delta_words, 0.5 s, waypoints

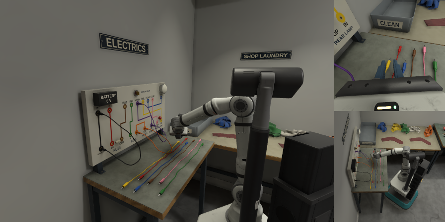R 85 430 1088, 10 63 77, 99 0 -14, 20. Base. Camera 492, 0 23 97, 100 0 0

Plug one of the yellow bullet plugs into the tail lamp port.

R left 10 down 3 away 4 cw 1 B500500500
